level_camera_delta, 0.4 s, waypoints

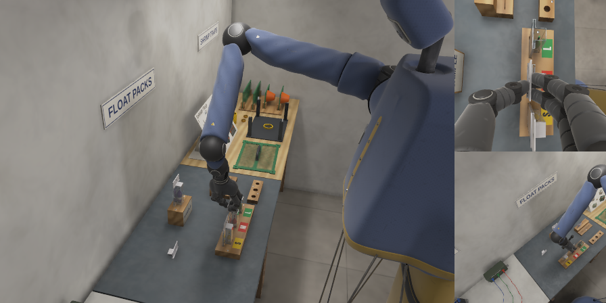R 34 957 1228, 18 92 34, 96 -8 -28, 0, tips 0 -12 176, 15 9 178, -15 9 178. Base. Camera 1103, 1 50 87, 100 -3 0

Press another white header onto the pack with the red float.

R512502498500500500500t500506497i500496498m500495498 B500501500
